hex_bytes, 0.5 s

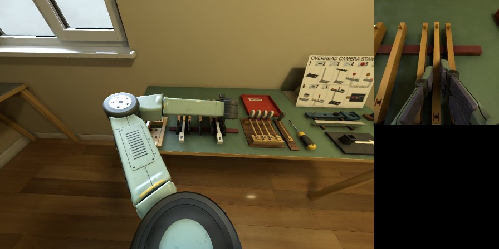R 166 474 536, 3 70 71, 100 0 -5, 12. Camera 517, 0 73 69, 100 0 0

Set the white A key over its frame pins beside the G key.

A0A6DC5F2800800800F10
